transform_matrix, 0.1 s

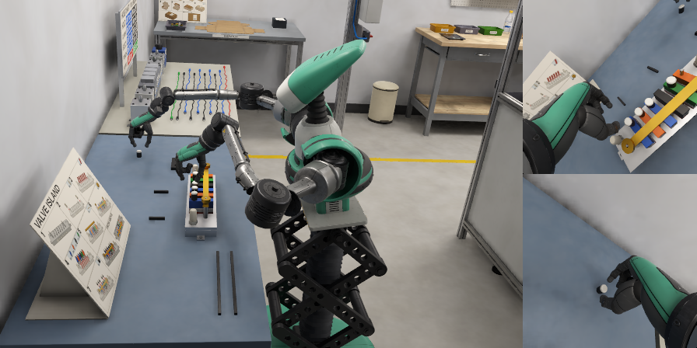R 658 -400 58, -1 2 -100, 100 -7 -1, 18, tips 15 24 124, 15 70 125, 6 43 74, -10 40 66, -22 39 59. L 454 91 160, 1 -1 -100, -97 25 -1, 18, tips 15 -24 124, 15 -70 126, 6 -43 74, -10 -40 66, -22 -40 58. Base. Camera 421 1564 897, -11 -89 -44, -99 9 7
right matrix: 0.072 0.997 -0.009 0.658 0.997 -0.072 0.021 -0.400 0.021 -0.010 -1.000 0.058; gripper: 0.018; thumb: 0.015 0.024 0.124; index: 0.015 0.070 0.125; middle: 0.006 0.043 0.074; ring: -0.010 0.040 0.066; little: -0.022 0.039 0.059
left matrix: -0.251 -0.968 0.007 0.454 -0.968 0.251 -0.014 0.091 0.012 -0.011 -1.000 0.160; gripper: 0.018; thumb: 0.015 -0.024 0.124; index: 0.015 -0.070 0.126; middle: 0.006 -0.043 0.074; ring: -0.010 -0.040 0.066; little: -0.022 -0.040 0.058
base: 0.000 0.000 0.000

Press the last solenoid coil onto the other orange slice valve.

right matrix: 0.074 0.997 0.002 0.665 0.997 -0.074 0.018 -0.400 0.018 0.000 -1.000 0.053; gripper: 0.019; thumb: 0.015 0.023 0.125; index: 0.015 0.071 0.126; middle: 0.006 0.044 0.074; ring: -0.010 0.041 0.066; little: -0.021 0.038 0.059
left matrix: -0.204 -0.979 0.002 0.450 -0.979 0.204 -0.006 0.152 0.005 -0.004 -1.000 0.171; thumb: 0.015 -0.023 0.124; middle: 0.006 -0.044 0.074; little: -0.022 -0.040 0.059
